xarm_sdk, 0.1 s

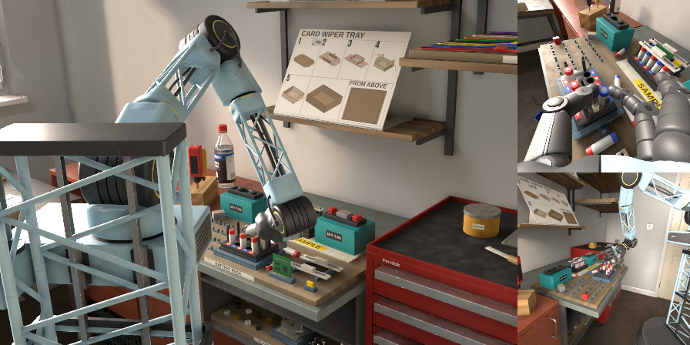R 600 -160 966, 79 38 -47, 44 -90 1, 12, tips 0 -18 175, 30 94 176, 0 17 177, -30 96 176. Base. Camera -934 -416 1633, 94 16 -31, 16 -99 -4
arm.set_servo_cartesian([600.3, -159.7, 966.4, 178.7, -61.9, 27.3])
arm.set_gripper_position(66)
arm.move_thumb(0.0, -18.3, 175.1)
arm.move_index(30.3, 94.3, 176.3)
arm.move_middle(0.0, 16.8, 177.4)
arm.move_ring(-30.3, 95.9, 176.2)
base.move(0.0, 0.0, 0.0)

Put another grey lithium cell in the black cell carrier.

arm.set_servo_cartesian([600.4, -159.7, 963.3, 178.7, -61.9, 27.4])
arm.set_gripper_position(1)
arm.move_thumb(0.0, -2.8, 168.2)
arm.move_middle(0.0, -8.2, 166.4)
arm.move_ring(-30.3, 95.8, 176.3)
